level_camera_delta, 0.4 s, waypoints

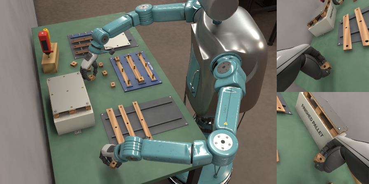R -250 980 1104, 2 100 1, -74 2 -68, 24, tips 15 23 124, 21 63 124, 4 63 125. L -98 974 587, 1 100 0, 86 -1 -50, 17, tips 15 -29 124, 21 -61 125, 4 -61 125. Base. Camera 1016, 0 70 71, 100 0 0

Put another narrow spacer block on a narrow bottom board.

R543477543501510500485t500512497i500492498m501495498 L509482613501479500486t501488497i500509497m500505498 B500500500
